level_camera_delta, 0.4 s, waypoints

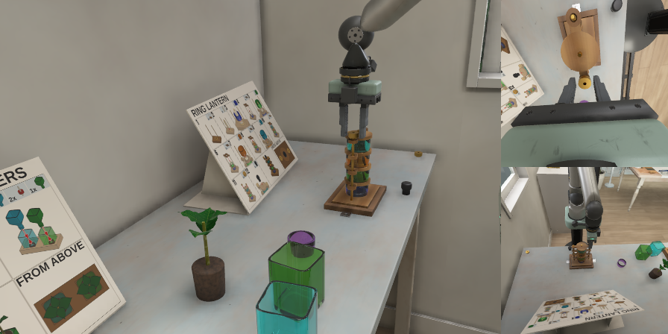R 228 291 995, 0 100 -1, 85 0 -53, 33. Base. Camera 489, -2 34 94, 100 6 0

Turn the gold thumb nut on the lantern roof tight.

R500500500500402500500 B500500500
